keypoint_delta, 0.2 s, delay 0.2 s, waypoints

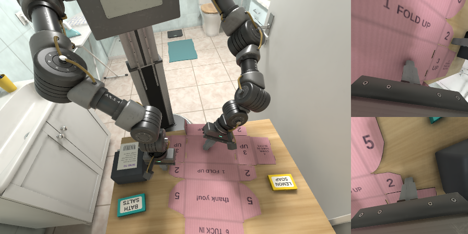R -120 632 273, 0 100 0, -100 0 8, 0. L 58 629 354, -46 88 -10, -89 -46 6, 0. Base. Camera 645, -9 76 64, 99 12 0

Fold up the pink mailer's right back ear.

R511504499505501499496501500 L498509501495498502503503501 B500500500
